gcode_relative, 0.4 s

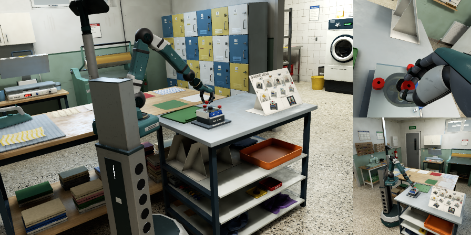R 517 -177 155, 22 21 -95, 69 -73 0, 18, tips 15 30 124, 24 62 125, 7 63 126. Base. Camera -1038 -1169 624, 74 60 -29, 61 -79 -8

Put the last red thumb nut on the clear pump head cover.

G91 G1 X-31.6 Y-15.8 Z-21.7 A-0.1 B-0.1 C-3.0 S2.6
